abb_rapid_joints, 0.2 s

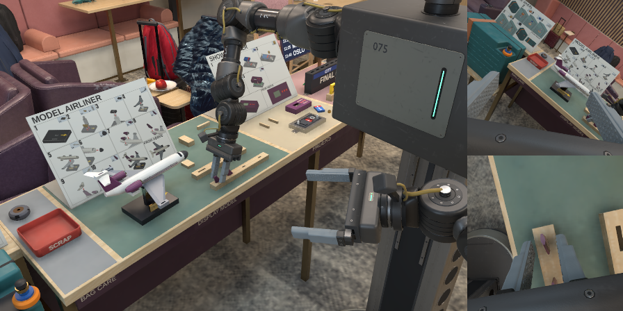R joints 73 92 -132 123 -14 -28 -93, 271 -493 37, 32 6 -94, 17 -99 0, 28. L joints 35 42 -42 143 -35 -32 -87, 440 55 346, 51 -84 -19, -78 -55 30, 110. Torso joints 877. Base. Camera 859 451 787, -49 -70 -52, -81 58 -3
T_ROB_R: MoveAbsJ [73.2,92.1,-132.1,123.0,-13.9,-27.7,-93.3], vmax, fine, tool0;
T_ROB_R: g_MoveTo 28.4;
T_ROB_L: MoveAbsJ [35.5,42.3,-42.0,142.6,-34.5,-32.3,-87.2], vmax, fine, tool0;
T_ROB_L: g_MoveTo 110.0;
Set_torso [877.4];
Set_base [0.0,0.0,0.0];

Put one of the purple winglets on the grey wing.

T_ROB_R: MoveAbsJ [73.3,92.1,-132.1,123.0,-13.9,-27.7,-93.2], vmax, fine, tool0;
T_ROB_R: g_MoveTo 3.0;
